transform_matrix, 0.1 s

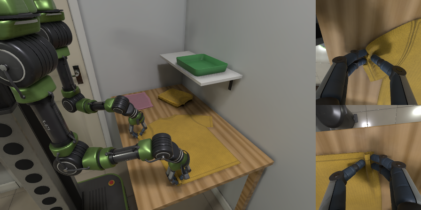R 484 -345 797, 0 0 -100, -100 -1 0, 13, tips 0 -16 144, 12 14 146, -12 14 146. L 389 2 797, 1 0 -100, 100 0 1, 9, tips 0 14 145, 12 -12 146, -12 -12 146. Base. Camera 269 -746 1457, 27 81 -52, 94 -33 -3
right matrix: 0.013 -1.000 0.003 0.484 -1.000 -0.013 -0.003 -0.345 0.003 -0.003 -1.000 0.797; gripper: 0.013; thumb: 0.000 -0.016 0.144; index: 0.012 0.014 0.146; middle: -0.012 0.014 0.146
left matrix: 0.003 1.000 0.007 0.389 1.000 -0.003 -0.002 0.002 -0.002 0.007 -1.000 0.797; gripper: 0.009; thumb: 0.000 0.014 0.145; index: 0.012 -0.012 0.146; middle: -0.012 -0.012 0.146
base: 0.000 0.000 0.000

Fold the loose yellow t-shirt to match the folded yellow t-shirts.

right matrix: 0.013 -1.000 -0.003 0.487 -1.000 -0.013 0.000 -0.344 0.000 0.003 -1.000 0.794; gripper: 0.007; thumb: 0.000 -0.014 0.146; index: 0.012 0.010 0.146; middle: -0.012 0.010 0.146
left matrix: 0.004 1.000 0.000 0.391 1.000 -0.004 0.000 0.002 0.000 0.000 -1.000 0.795; gripper: 0.002; thumb: 0.000 0.011 0.145; index: 0.012 -0.008 0.146; middle: -0.012 -0.007 0.146
